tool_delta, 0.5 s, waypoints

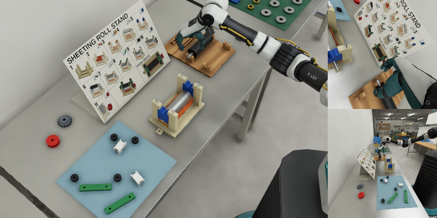R 108 1095 1069, 14 99 1, -98 14 14, 63, tips 15 8 125, 24 86 126, 6 86 125, -10 40 66, -22 39 60. Base. Camera 1233, 0 82 57, 100 0 0

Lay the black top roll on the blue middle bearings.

R391470539485507558500t500500500i500500500m500500500r499500500l500500501 B500500500
